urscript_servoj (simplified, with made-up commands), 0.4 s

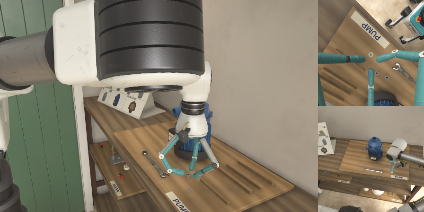R joints 116 55 -122 125 92 -72 -38, 502 -237 47, 0 0 -100, -24 97 0, 28, tips 0 -21 168, 18 10 168, -17 10 168. Torso joints 306. Camera 176 -742 460, 40 86 -31, 91 -42 1
servoj([2.0273, 0.9619, -2.1308, 2.1833, 1.6128, -1.2562, -0.6608])
rq_move(214)
set_thumb([0.000, -0.021, 0.168])
set_index([0.018, 0.010, 0.168])
set_middle([-0.017, 0.010, 0.168])
set_torso([0.306])

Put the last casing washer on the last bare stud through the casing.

servoj([2.0159, 0.9563, -2.1455, 2.1795, 1.5954, -1.2372, -0.6567])
rq_move(225)
set_thumb([0.000, -0.018, 0.166])
set_index([0.014, 0.008, 0.166])
set_middle([-0.014, 0.009, 0.167])
